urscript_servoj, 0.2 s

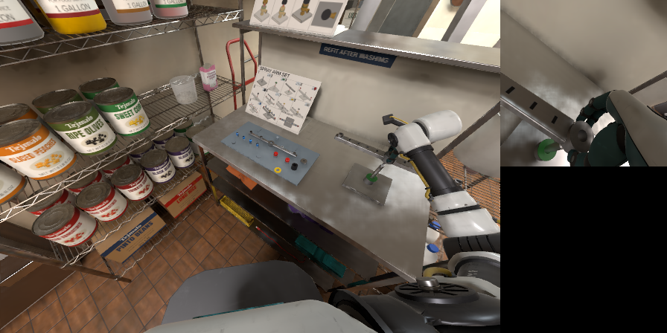R joints 15 61 92 33 -81 47, 452 -616 1063, -1 -1 -100, 68 -73 0, 37, tips 15 19 124, 24 71 125, 7 71 125, -10 43 56, -22 42 51. Torso joints 425. Base. Camera 71 -17 1525, 65 -8 -76, -13 -99 0
servoj([0.2571, 1.0591, 1.6034, 0.5800, -1.4077, 0.8167])
rq_move(157)
set_thumb([0.015, 0.019, 0.124])
set_index([0.024, 0.071, 0.125])
set_middle([0.007, 0.071, 0.125])
set_ring([-0.010, 0.043, 0.056])
set_little([-0.022, 0.042, 0.051])
set_torso([0.425])
set_base([0.000, 0.000, 0.0000])

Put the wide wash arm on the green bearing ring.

servoj([0.2396, 1.0538, 1.6151, 0.5714, -1.4065, 0.8312])
rq_move(197)
set_thumb([0.016, 0.036, 0.121])
set_index([0.023, 0.062, 0.123])
set_middle([0.006, 0.062, 0.122])
set_little([-0.021, 0.042, 0.051])
set_base([0.000, 0.000, -0.0001])
